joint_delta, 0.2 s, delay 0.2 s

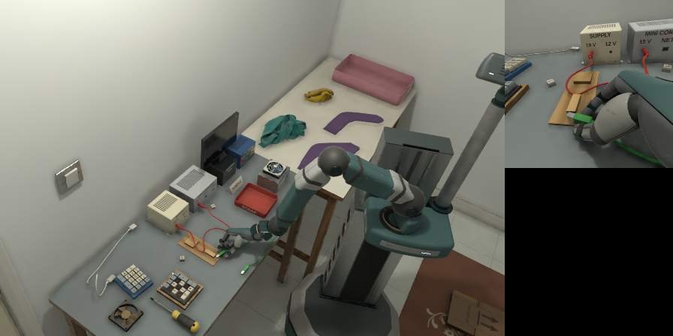R joints 79 56 109 -42 60, 211 -610 18, 61 -41 -68, -55 -83 0, 6, tips 15 32 125, 16 62 126, 7 43 74. Torso joints 617. Base. Camera 1206 -474 1388, -74 -5 -68, -16 98 10

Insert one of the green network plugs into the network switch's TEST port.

R500504501491509494t500506500i500494500m500500500 B500500500
